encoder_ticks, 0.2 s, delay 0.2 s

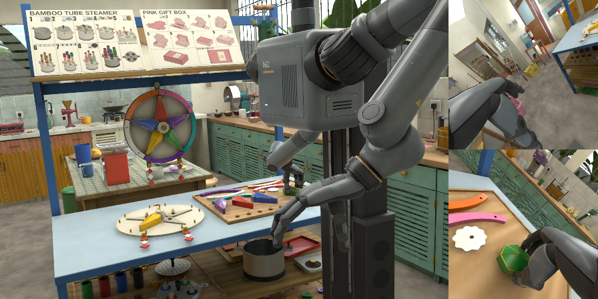R joints -56 7 40 80 11 -62 111, -268 -589 852, 0 0 -100, -96 -27 0, 41, tips 16 17 123, 26 76 124, 6 73 124, -13 40 61. L joints 48 134 -97 134 -159 -17 -123, 300 368 1083, 18 -10 -98, -86 47 -20, 96, tips 17 13 122, 29 -106 123, 6 -107 125, -18 -107 121. Torso joints 852. Base. Camera 698 952 1381, -38 -91 -18, -92 40 -7
1414,2131,2505,2956,2171,1347,3312,41,16,17,123,26,76,124,6,73,124,-13,40,61,2600,3577,941,3574,236,1850,644,96,17,13,122,29,-106,123,6,-107,125,-18,-107,121,852,0,0,2048

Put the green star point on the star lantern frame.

1403,2126,2509,2977,2176,1335,3307,26,18,35,120,25,65,123,6,66,122,-13,41,57,2600,3577,940,3573,236,1849,644,96,17,13,122,29,-106,124,6,-107,125,-18,-107,121,852,0,0,2048
